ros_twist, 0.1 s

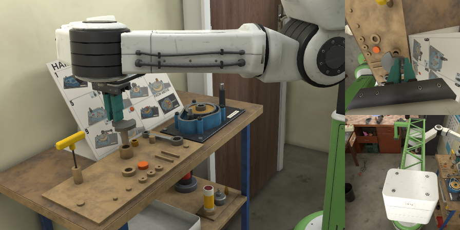R 411 -505 987, 0 0 -100, 12 -99 0, 13. Base. Camera 983 283 1376, -65 -65 -38, -68 73 -7

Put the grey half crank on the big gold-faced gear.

twist: {linear: {x: -0.137, y: 0.017, z: 0.064}, angular: {x: -0.02, y: 0.00, z: -0.72}}
gripper: {position: 0.000}
cmd_vel: {linear: {x: 0.000, y: 0.000}, angular: {z: 0.00}}
